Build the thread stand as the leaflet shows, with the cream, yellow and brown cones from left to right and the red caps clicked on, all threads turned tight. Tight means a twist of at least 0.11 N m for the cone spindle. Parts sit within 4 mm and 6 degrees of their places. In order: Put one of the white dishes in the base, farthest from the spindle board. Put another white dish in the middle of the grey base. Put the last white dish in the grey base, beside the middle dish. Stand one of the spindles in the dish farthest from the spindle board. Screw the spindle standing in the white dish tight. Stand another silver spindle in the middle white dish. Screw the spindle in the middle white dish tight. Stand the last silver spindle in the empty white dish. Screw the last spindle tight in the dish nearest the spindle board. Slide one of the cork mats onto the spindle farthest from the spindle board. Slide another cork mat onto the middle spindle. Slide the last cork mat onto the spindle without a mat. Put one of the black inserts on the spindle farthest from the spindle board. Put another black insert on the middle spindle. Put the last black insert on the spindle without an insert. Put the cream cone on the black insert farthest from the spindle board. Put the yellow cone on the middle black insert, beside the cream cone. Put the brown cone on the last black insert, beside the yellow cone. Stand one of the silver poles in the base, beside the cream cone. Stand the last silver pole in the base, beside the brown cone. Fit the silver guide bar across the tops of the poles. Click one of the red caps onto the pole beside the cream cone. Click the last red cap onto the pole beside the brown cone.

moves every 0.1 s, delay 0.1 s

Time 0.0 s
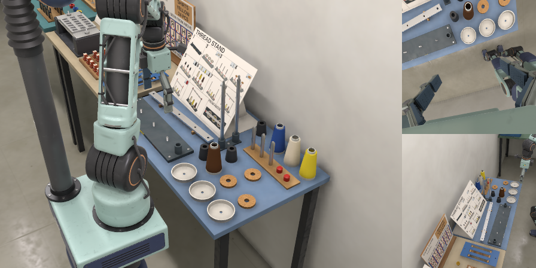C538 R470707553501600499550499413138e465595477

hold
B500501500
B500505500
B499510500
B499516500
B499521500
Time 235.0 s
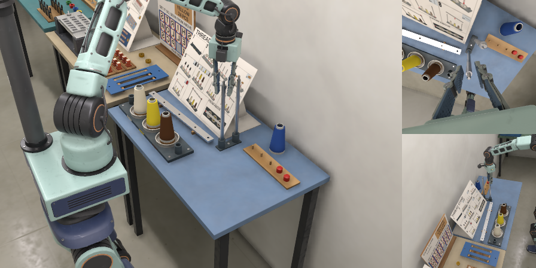C538 R522725596500600499595500470031e450619560

R500509500
hold
R500501500
hold
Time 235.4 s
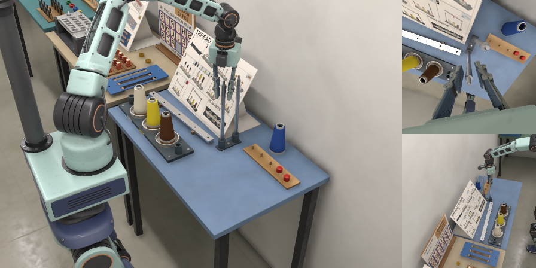C538 R522728596500600499595500470031e450621561

R500500500500500500468
hold
hold
hold
hold
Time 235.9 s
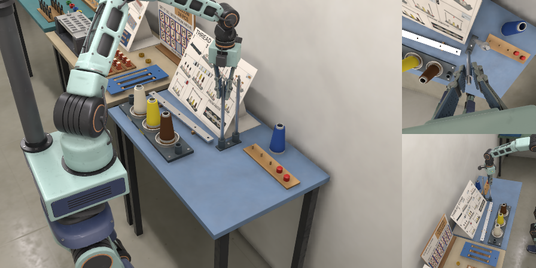C538 R522728596500600499595500470013e450621561

hold
hold
hold
R500491500
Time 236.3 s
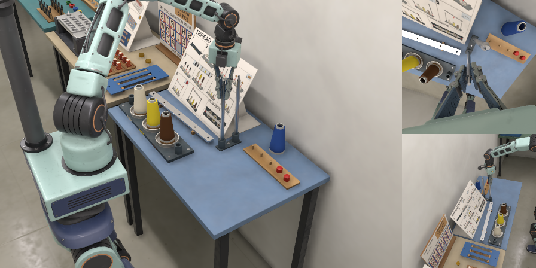C538 R522728596500600499595500470013e450621561

R500481500
R499472501
R498469502
R489473510
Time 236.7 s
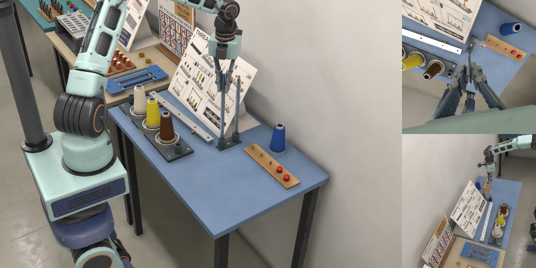C538 R521719596500600499595500470013e449618559

R479480518e484495499
R469486528e479497504
R462490534e478499505
R461494536e479502507
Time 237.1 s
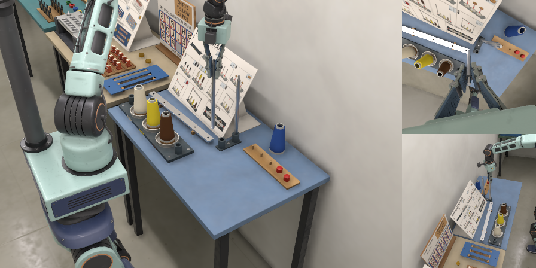C538 R513712603500600499595500470013e443615558

R461496538e481504508
R462496539501500500500e483506509
R462497540e484509510
R463497540e487511512
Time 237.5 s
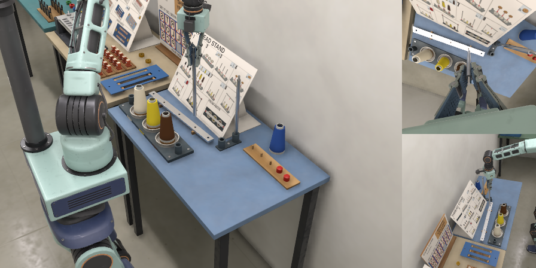C538 R496709620501600499595499470013e434617562

R463497541e488513514
R462498540e489515514
R462499538e490517514
R460499537e489517514
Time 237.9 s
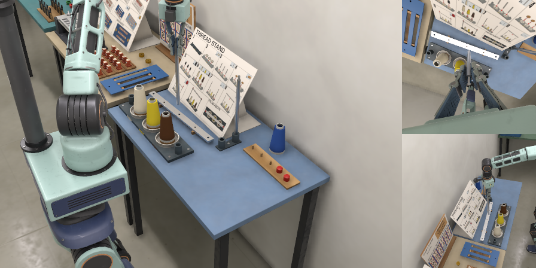C538 R478708639501600499595499470013e429623568

R457500535
R454502530
R453504525
R452504522
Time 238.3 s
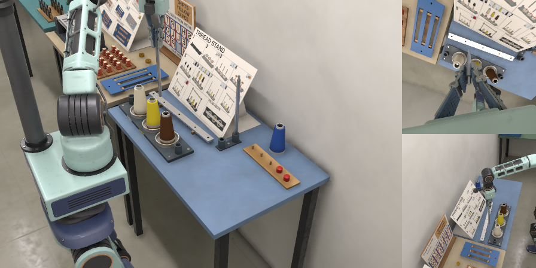C538 R459709653501600499595498470013e423631573

R450505520
R451508518
R455509517
R468508513
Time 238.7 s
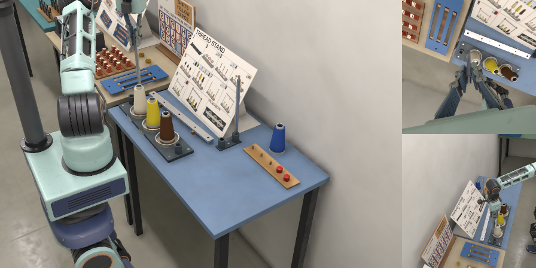C538 R440711660502600499595498470013e416636576

R482505509
R493502505
hold
R500499500
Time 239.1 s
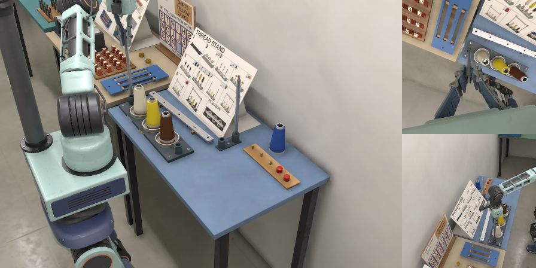C538 R430714665501600499595499470013e414641579

R500499500
R500500500
R500502500
R501504500
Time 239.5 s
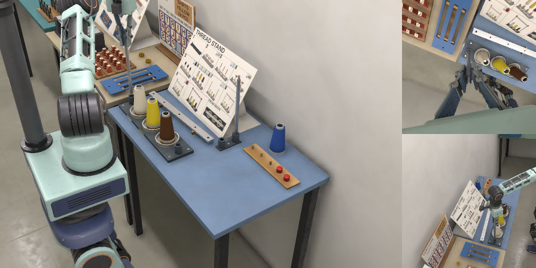C538 R430714665501600500595499470013e414641578

R501505500
R500506500
R500506499
R500505499e496503501
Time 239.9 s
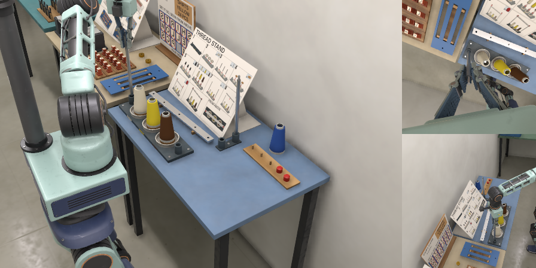C538 R430716665501600500595499470013e414642579

R500505500500501500500
R500505500
R500506500500500500500
R500505500
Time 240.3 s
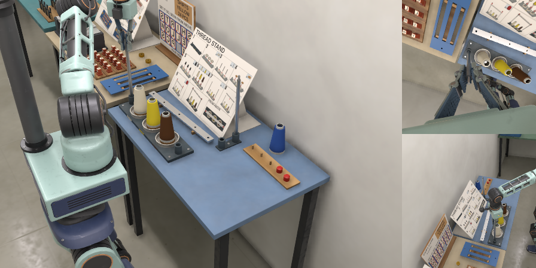C538 R430719665501600499595499469013e413643579

R500505500
R500505500
R500506500
R500506500
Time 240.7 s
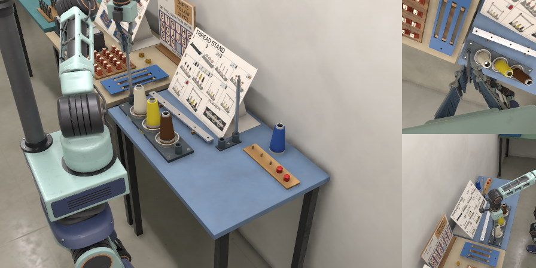C538 R430721665501600499595499469013e412643579

R500505500
R500505500
R500505500
R500505500
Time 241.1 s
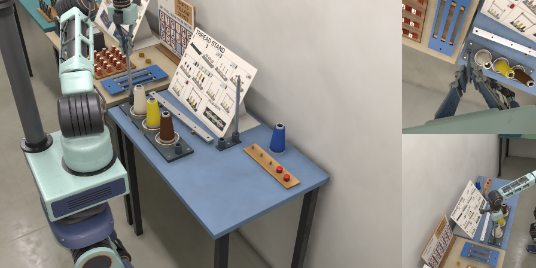C538 R431724665501600500595499469013e412644579

R500505500
R500506500500500500517
hold
hold
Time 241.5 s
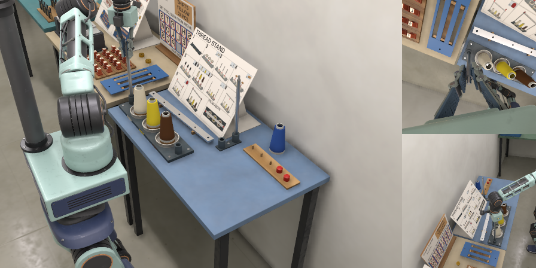C538 R430726665501600499595499469019e412645580

hold
hold
hold
R500494499
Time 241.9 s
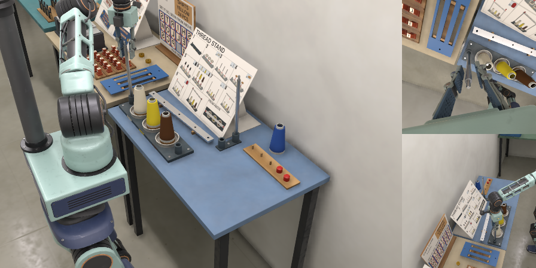C538 R430726665501600499595499469030e412645580

R499487497
R497484487500500500503
R494485474
R493486460
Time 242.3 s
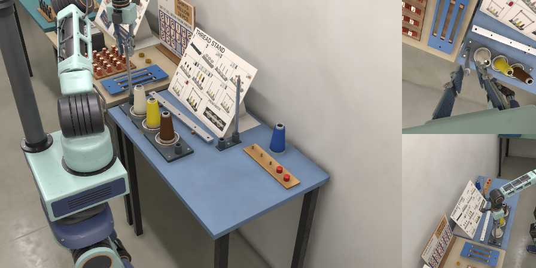C538 R430721661501600500595499469033e411640577

R496487450e479455463
R503488446e485458462
R512488448e495462463
R524487454e505469469
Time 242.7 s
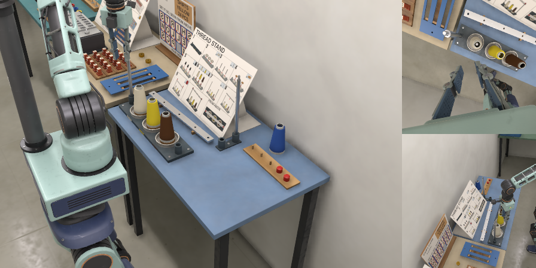C538 R429716640500600500595500469033e403622562

R535486461e512476476
R543486470e517483485
R549486477e519489492
R552488482
